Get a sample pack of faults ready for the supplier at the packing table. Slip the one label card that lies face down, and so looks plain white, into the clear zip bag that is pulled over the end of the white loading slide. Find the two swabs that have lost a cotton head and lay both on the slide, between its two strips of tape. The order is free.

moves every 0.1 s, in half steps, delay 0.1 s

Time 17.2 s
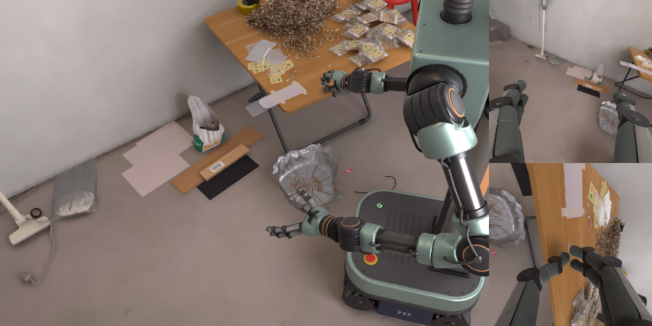C549 R546814620461562568468422554000t500491646i512507646m488507646e645768558 L503804468430537561559482579126t500575645i512426647m488426647e610751400

R432472510466464471500
R428476509470456471500
R426484508478452478500
R419490509483450486500
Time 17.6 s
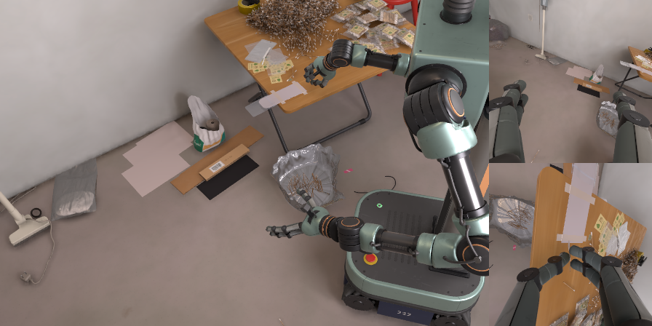C549 R530809621461583541439444555000t500491646i512507646m488507646e633769579 L503804468430538561559482579126t500575645i512426647m488426647e610751400

R413498510488448493500
R413506510492450498500
R426514508496458502500
R444518505500468504500
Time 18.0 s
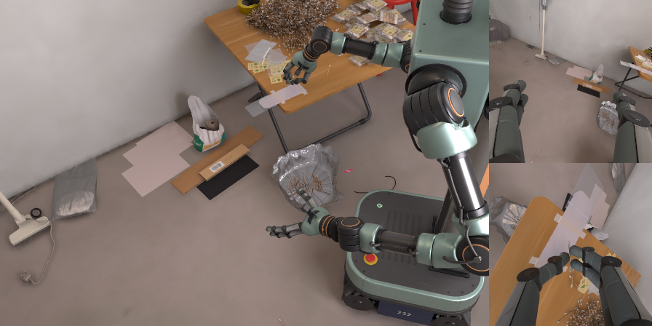C549 R511810622455587518419451532000t500491646i512507646m488507646e616768591 L503804468430538561559482579126t500575645i512426647m488426647e610751400

R468522503501480503500
R488524500
R498520499
R501512498
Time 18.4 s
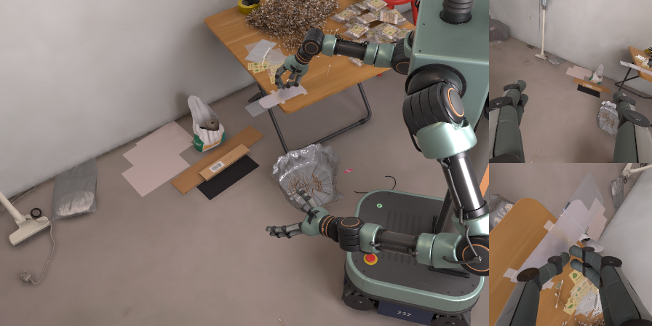C549 R505815623452587513416450522000t500491646i512507646m488507646e609767591 L503804468430538561559482579126t500575645i512426647m488426647e610751400

R502506501
hold
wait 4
R503496499
hold
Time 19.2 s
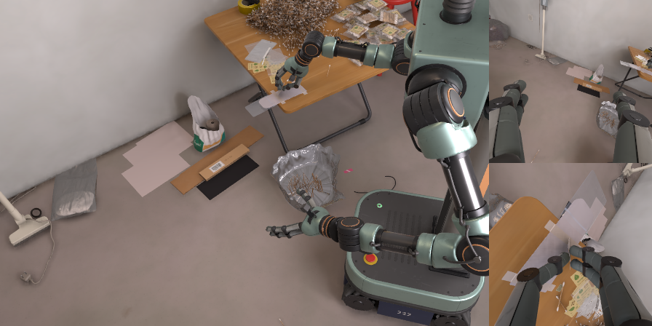C549 R505816623452587513416450522000t500491646i512507646m488507646e609767591 L503804468430538561559482579126t500575645i512426647m488426647e610751400

hold
hold
R508482498500498496500t500493499i500508501m500508501
R515468495497498489500t500483499i500516501m500516501
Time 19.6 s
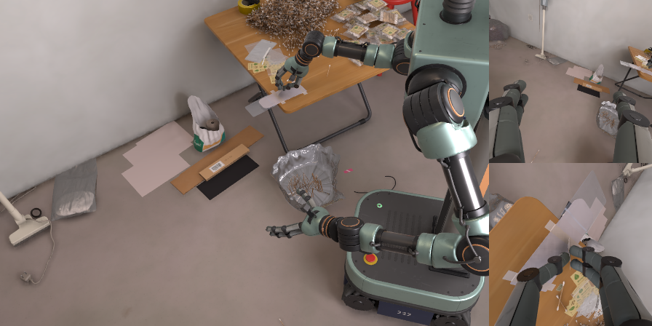C549 R506816623452587513416450522000t500490646i512507646m488507646e609767591 L503804468430538561559482579126t500575645i512426647m488426647e610751400

R525470496494498478500t500477499i500520501m500523501
R533480498493498468500t500475500i500522500m500526500
R536488502491494463500t500475500i500526500m500526500
R537494503491490463500t500474500i500531500m500528500
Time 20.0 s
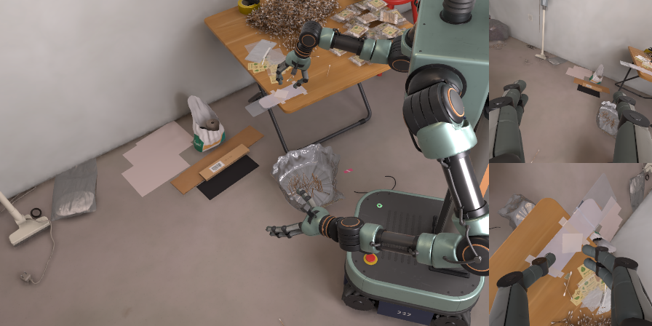C549 R512811622468594509408467522048t500465646i512529647m488532647e606766593 L503804468430538561559482579126t500575645i512426647m488426647e610751400

R541500505493486464500t500474500i500529500m500527500
R545504503495480465500t500473500i500528500m500527500
R544512500495476469500t500481500i500517500m500516500
R541520501496472475500i500512499m500511499
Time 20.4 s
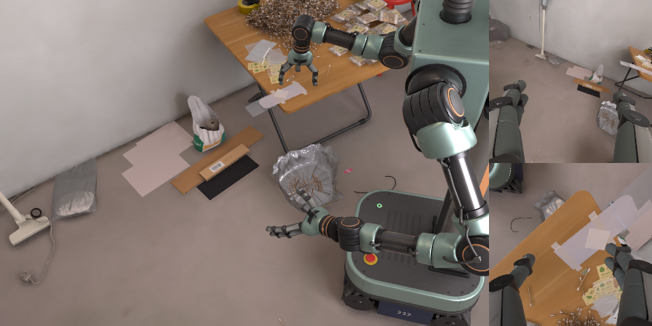C549 R521812623494600502401494511117t500432646i512565648m488566648e600763596 L503804468430538561559482579126t500575645i512426647m488426647e610751400

R532524505498468480500t500496499i500506499m500506499
R519522511498464487500
R498518520500462493500
R481514528501464498500
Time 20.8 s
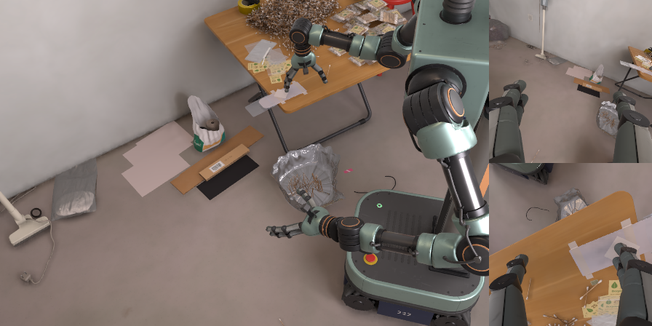C549 R527817625506600501401506486126t500425645i512574647m488574647e598763596 L503804468430538561559482579126t500575645i512426647m488426647e610751400

R474508525502472501500
R478504518502482501500
R483500513502488501500
R491498508500494500500
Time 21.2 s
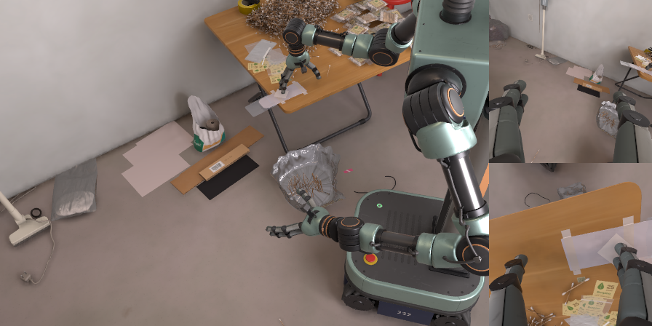C549 R522819629507600503406507467126t500425645i512574647m488574646e591761597 L503804468430538561559482579126t500575645i512426647m488426647e610751400

hold
R498500499
hold
hold
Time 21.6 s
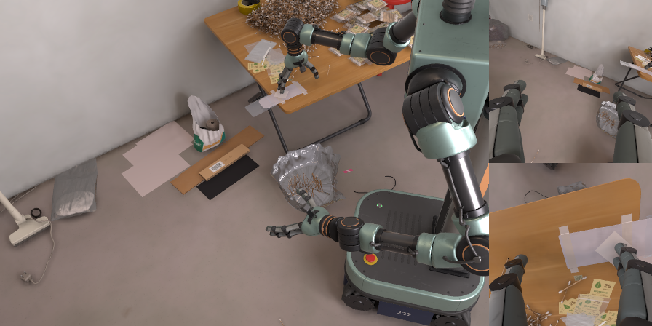C549 R520819630507600502406507466126t500425645i512574647m488574646e589760597 L503804468430538561559482579126t500575645i512426647m488426647e610751400

hold
R505498499500504500500
R511498497499508502500
R511500497499510502500
R511502497500510500500
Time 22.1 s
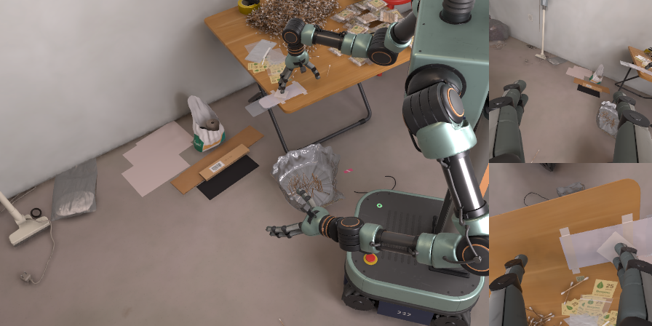C549 R522819630506600502405506469126t500425645i512574647m488574646e591760597 L503804468430538561559482579126t500575645i512426647m488426647e610751400

R509502496500510500500
R508504498500508500500
R505506499
R503506499
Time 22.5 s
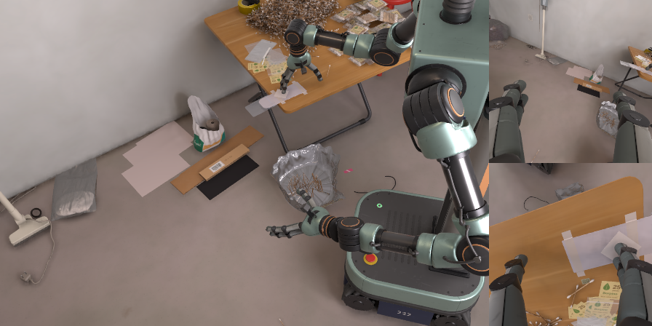C549 R523820629506600501403506475126t500425645i512574647m488574646e592761597 L503804468430538561559482579126t500575645i512426647m488426647e610751400

R501506498
R500504500
R502504501
R503506499
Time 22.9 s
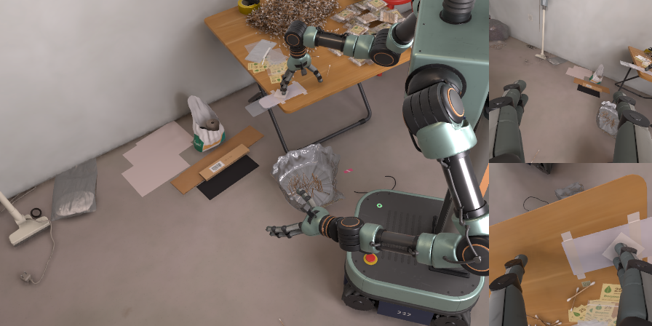C549 R523822629506600501403506475126t500425645i512574647m488574646e592761597 L503804468430538561559482579126t500575645i512426647m488426647e610751400

R501498498
hold
R502498501
hold
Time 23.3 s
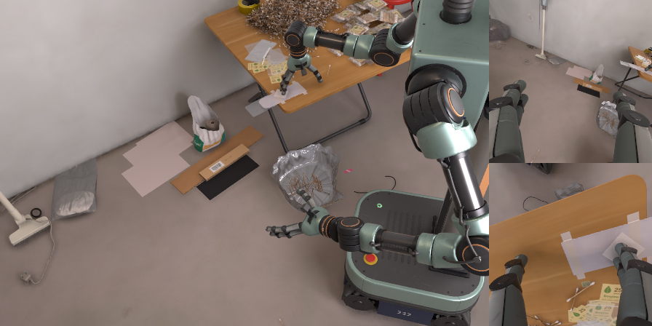C549 R523822629506600501403506475126t500425645i512574647m488574646e592761597 L503804468430538561559482579126t500575645i512426647m488426647e610751400

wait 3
R501500498
R500502500i500499500
R494502506500494500500
R487500511501488498500
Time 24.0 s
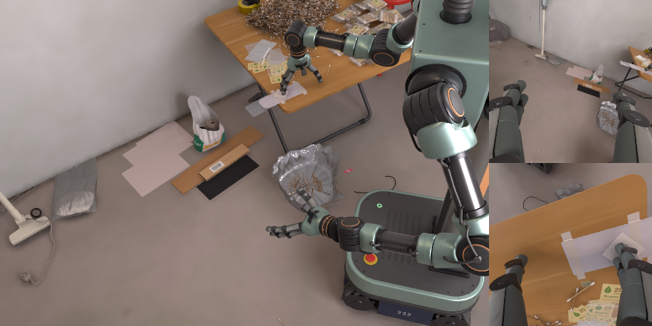C549 R523822629506600501403506475126t500425645i512574646m488574646e592761597 L503804468430538561559482579126t500575645i512426647m488426647e610751400

R482500508501488498500
R479500500501492498500
R481500496501494498500m500499500
R484500496501494498500
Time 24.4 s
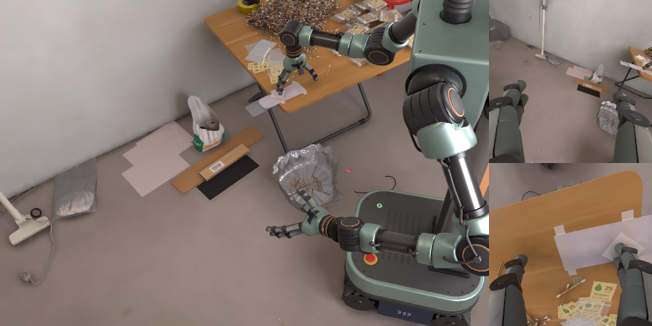C549 R519822630506600502406507468126t500425645i512574646m488574646e588759596 L503804468430538561559482579126t500575645i512426647m488426647e610751400

R494500490501498498500
R504500481500502500500
R510500478500504500500
R510500478501506498500m500500501
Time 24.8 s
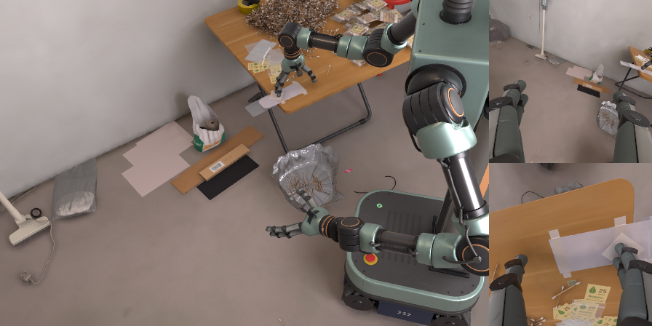C549 R518822628506600502406507467126t500425645i512574646m488574646e587759595 L503804468430538561559482579126t500575645i512426647m488426647e610751400

R509500475501514498500
R508500474500520500500
R506500478500524500500
R504500481501526498500m500498501
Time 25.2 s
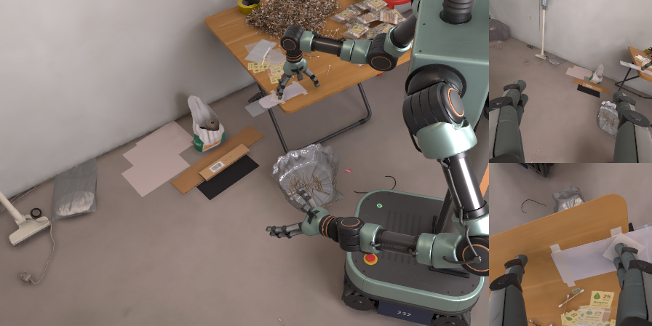C549 R520822623506600502403506478126t500425645i512574646m488575647e589762592 L503804468430538561559482579126t500575645i512426647m488426647e610751400

R500500484501526498500
R500500484498526499500
R498500483498528499500i500499501m500497500
R496500484500528500500
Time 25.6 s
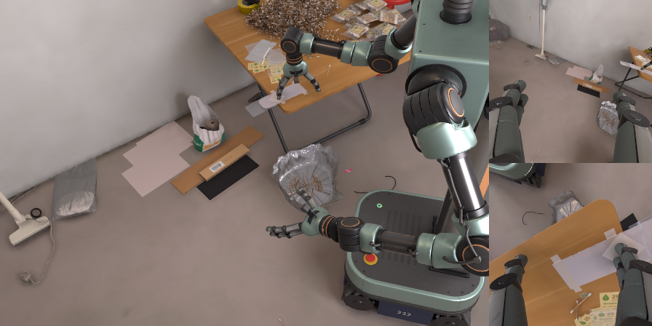C549 R519822619507600500400507498126t500425645i512574646m488575647e590763590 L503804468430538561559482579126t500575645i512426647m488426647e610751400

R496500484501526498500i500500501
R497500482501526498500
R495500481498528499500
R495502481498528499500i500499500m500501500
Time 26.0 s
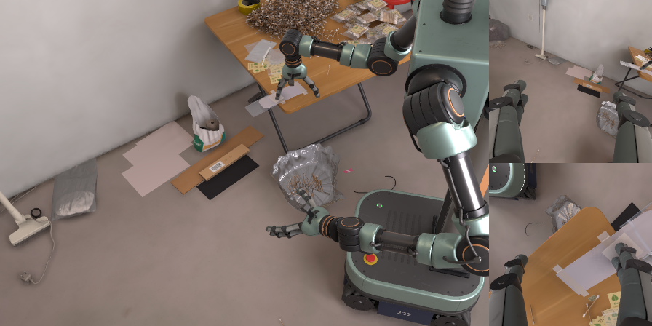C549 R518822615507600500402507518126t500425645i512575647m488572647e589763588 L503804468430538561559482579126t500575645i512426647m488426647e610751400

R494502478500526500500
R494500478500526500500m500501500
R495500481501522498500i500498500m500501500
R495500485499514497500
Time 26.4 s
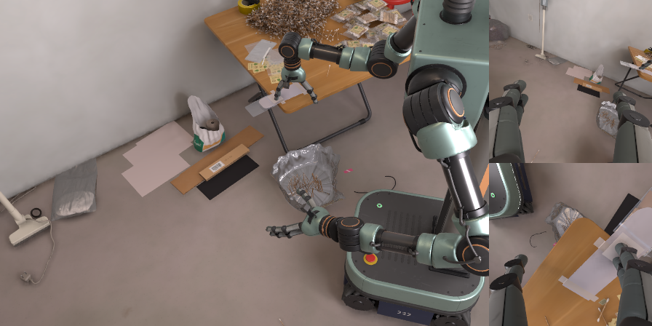C549 R517822611506600498408506538126t500425645i512575647m488574646e588764585 L503804468430538561559482579126t500575645i512426647m488426647e610751400

R496500491498508499500
R499500495500506500500
hold
R501498498
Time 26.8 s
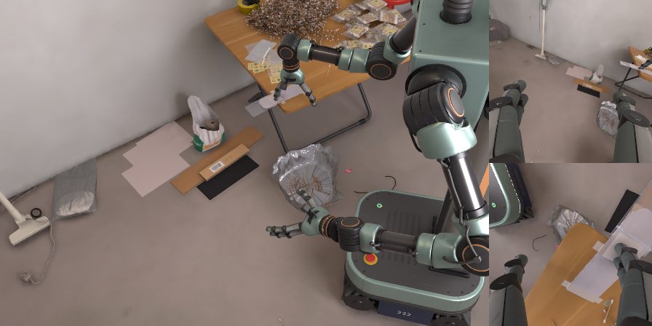C549 R516822609506600498410506544126t500425645i512574646m488575646e588764584 L503804468430538561559482579126t500575645i512426647m488426647e610751400

R502486501498500499500m500499501
R502476501
R500482500i500501500m500499500
hold
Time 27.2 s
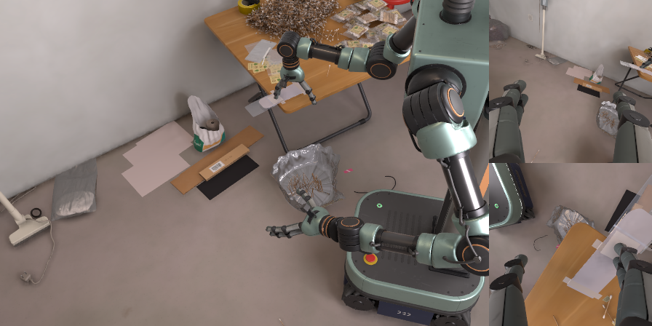C549 R516819609506600497410507544126t500425645i512573647m488574647e587764584 L503804468430538561559482579126t500575645i512426647m488426647e610751400

hold
hold
R492490502499488502500t500509500i500491500m500492500
R483486506501474503500t500513500i500488500m500488500
R473488507500462504500t500512500i500489500m500489500
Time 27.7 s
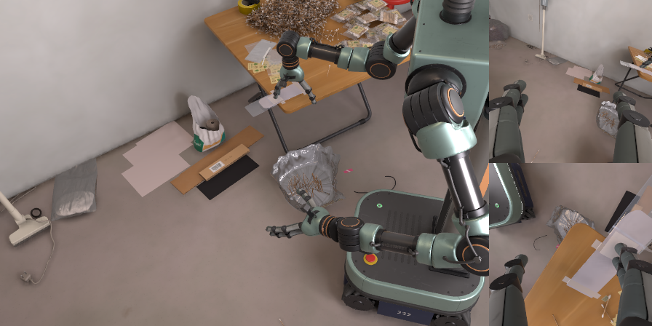C549 R515818609506600497409507541126t500427645i512572647m488571647e587764584 L503804468430538561559482579126t500575645i512426647m488426647e610751400

R466494508498456503500t500509500i500489500m500489500
R462496510500454504500t500506500i500489500m500489500
R462498510500452504500t500506500i500489500m500489500
R462500510500452504500t500506500i500489500m500489500
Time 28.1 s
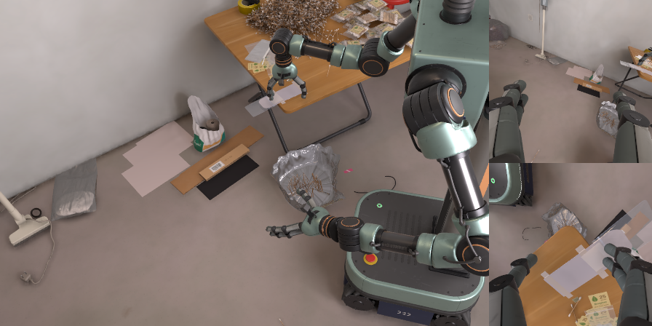C549 R508817610504600498401504511098t500441646i512557647m488556647e580760585 L503804468430538561559482579126t500575645i512426647m488426647e610751400

R459500511500452504500t500507500i500489500m500489500
R457502510501452505500t500507500i500489500m500489500
R458504508501454505500t500508500i500488500m500489500
R464508507501462503500t500508500i500489500m500489500
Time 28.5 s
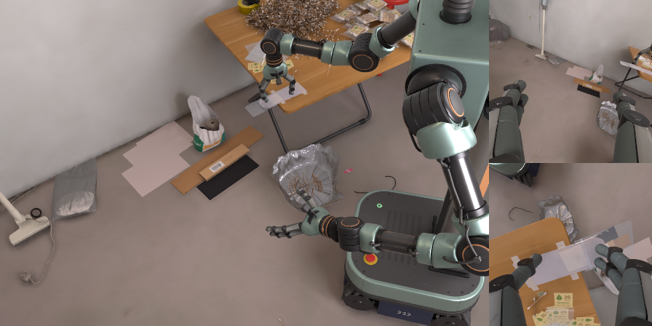C549 R499817613502600499403501474078t500448646i512544647m488543647e572755586 L503804468430538561559482579126t500575645i512426647m488426647e610751400

R472510505501470503500t500509500i500495500m500495500
R482512503501480503500t500509500i500496500m500496500
R489510503501488503500t500510500
Rt500502499i500496499m500495499
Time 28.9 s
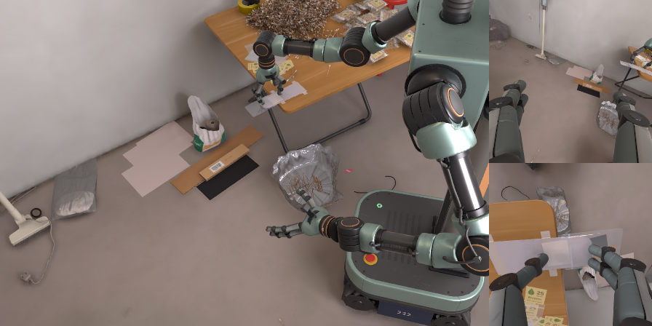C549 R492820613500600500412500453059t500459646i512535647m488535647e566750586 L503804468430538561559482579126t500575645i512426647m488426647e610751400

Rt500508498i500491498m500491498
Rt500502500i500498500m500498500
Rt500508499i500496499m500497499
Rt500490501i500504501m500505501
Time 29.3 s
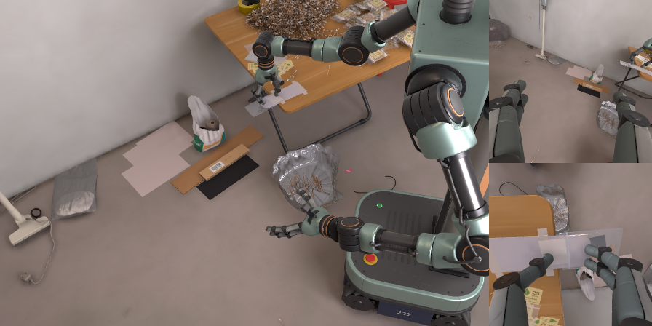C549 R491821614499600500413499451045t500466645i512528646m488528646e565749586 L503804468430538561559482579126t500575645i512426647m488426647e610751400

hold
Ri500504501
hold
hold
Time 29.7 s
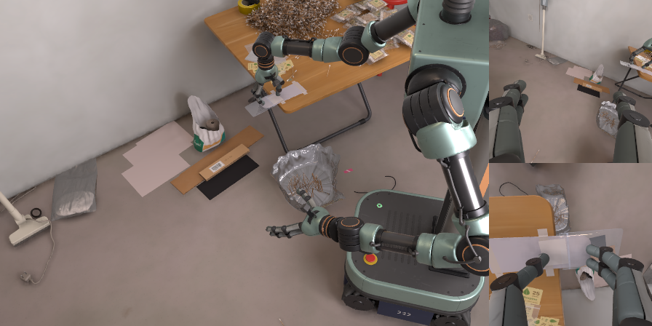C549 R491821614499600500413499451057t500458646i512532647m488532647e565749586 L503804468430538561559482579126t500575645i512426647m488426647e610751400

R502498501500498500500
hold
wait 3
R501500498
R502504497500502500500
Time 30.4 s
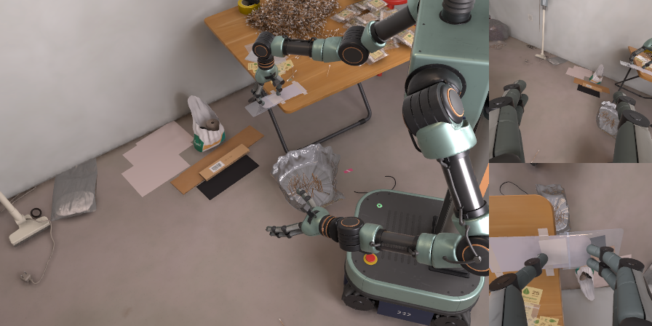C549 R491821614500600500413499450059t500457646i512532647m488533647e565749586 L503804468430538561559482579126t500575645i512426647m488426647e610751400

R502506497
R501506498
R500504500
R502504501
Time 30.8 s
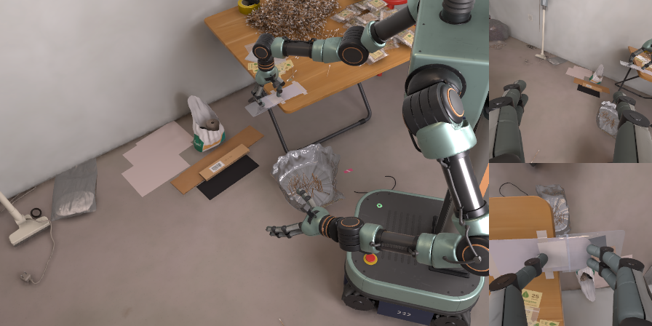C549 R491822613500600500413500451059t500457646i512532647m488533647e565749586 L503804468430538561559482579126t500575645i512426647m488426647e610751400

R503504499
R503498499
hold
hold
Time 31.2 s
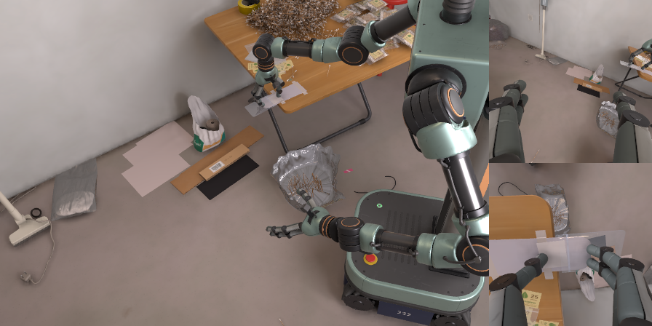C549 R491822613499600500413499451059t500456646i512532647m488533647e565749586 L503804468430538561559482579126t500575645i512426647m488426647e610751400

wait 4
R502500501
R502502501
hold
hold
R503502499
R503502499500500500500
hold
hold
R503502499500500500500
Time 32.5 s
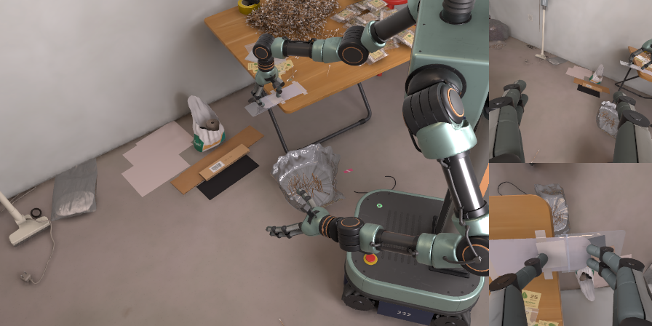C549 R491823613499600500413499451059t500456646i512532647m488532647e565749586 L503804468430538561559482579126t500575645i512426647m488426647e610751400

hold
Rt500499500
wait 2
Rt500512500
Rt500513500
hold
R503504499
hold
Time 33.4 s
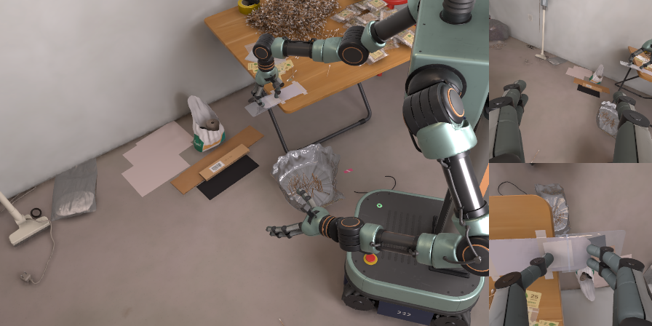C549 R491822613499600500413499451049t500467645i512532647m488533647e565749586 L503804468430538561559482579126t500575645i512426647m488426647e610751400

hold
hold
hold
hold
Rt500504500
Rt500503500
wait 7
Rt500507500
hold
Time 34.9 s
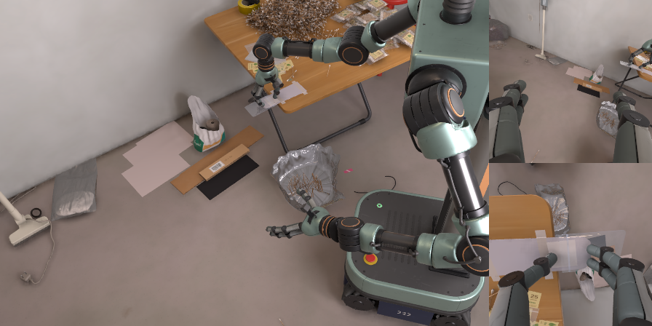C549 R491822613499600500413499451044t500471645i512532647m488533647e565749586 L503804468430538561559482579126t500575645i512426647m488426647e610751400

hold
hold
hold
hold
hold
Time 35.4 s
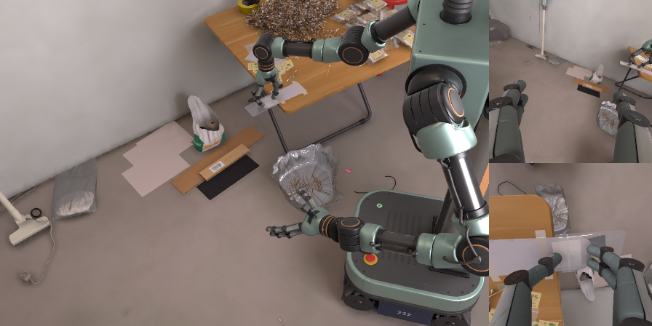C549 R491823613499600500413499451037t500478645i512532647m488533647e565749586 L503804468430538561559482579126t500575645i512426647m488426647e610751400

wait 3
Rt500504501
hold
Rt500505501
Rt500505501
Rt500504500
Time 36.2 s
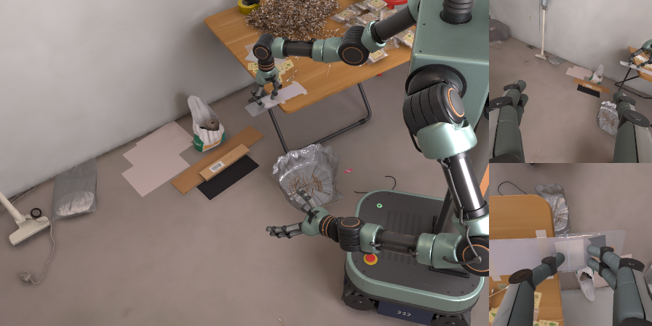C549 R491822614499600500413499451032t500483645i512532647m488533647e565749586 L503804468430538561559482579126t500575645i512426647m488426647e610751400

hold
Rt500498500
Rt500494501
Rt500492501
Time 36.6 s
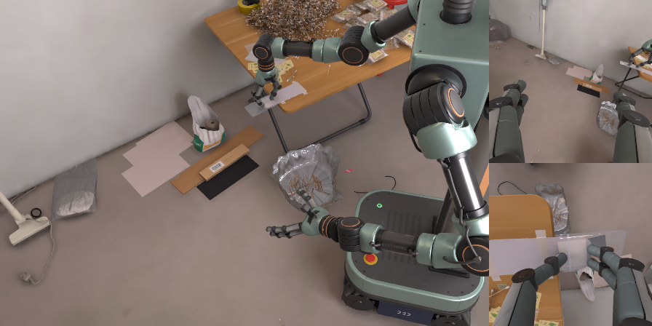C549 R491822613499600500413499451029t500486645i512532647m488533647e565749586 L503804468430538561559482579126t500575645i512426647m488426647e610751400

Rt500495501
Rt500495501
Rt500496501
hold
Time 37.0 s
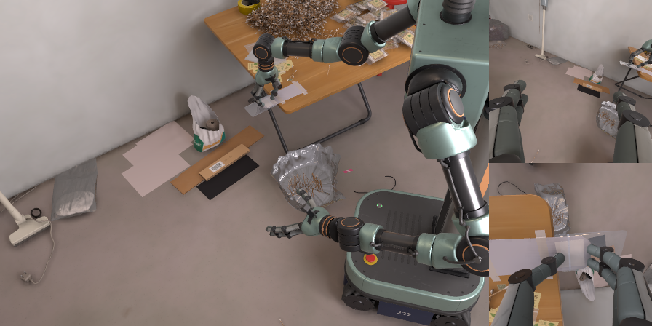C549 R491822613499600500413499451033t500482645i512532647m488533647e565749586 L503804468430537561559482579126t500575645i512426647m488426647e610751400

Rt500497502
hold
Rt500499502
hold
